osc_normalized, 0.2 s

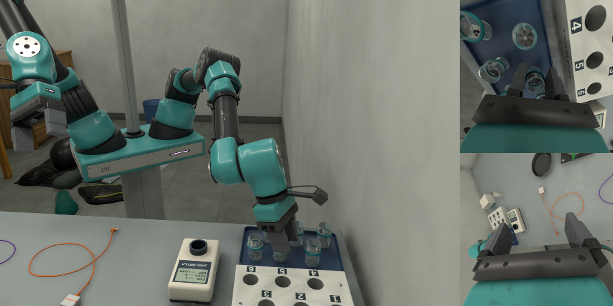R 583 -346 285, 63 -11 -77, -65 -61 -45, 94. L 872 69 57, 31 15 -94, 44 -90 1, 35. Camera 1348 -350 542, -79 46 -40, 51 86 0

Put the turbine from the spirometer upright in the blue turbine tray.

[0.000, 0.000, 0.000, 0.000, 0.000, 0.000, -1.00, 0.000, 0.001, -0.017, 0.000, 0.000, 0.000, 0.35]
